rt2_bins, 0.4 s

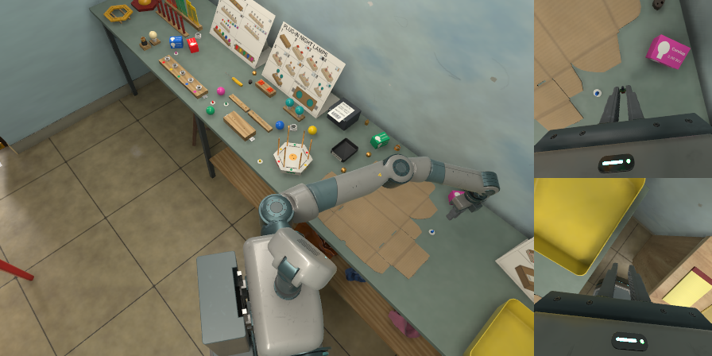R 649 -398 184, 0 0 -100, -50 -86 0, 25. L 822 258 67, 0 0 -100, 98 20 0, 15. Base. Camera -40 -214 1364, 10 51 -85, 99 -17 1

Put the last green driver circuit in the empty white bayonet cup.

0 128 128 128 128 128 128 205 116 146 148 128 128 128 255 128 128 128
